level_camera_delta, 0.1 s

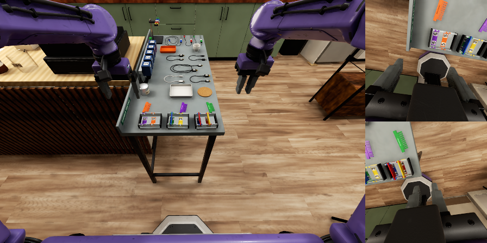R 221 344 425, 0 100 0, 100 0 2, 24. L -210 346 401, 0 100 0, 100 0 1, 94. Camera 551, 0 78 62, 100 0 0

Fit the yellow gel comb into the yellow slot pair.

R458535503500499500500 L500500500
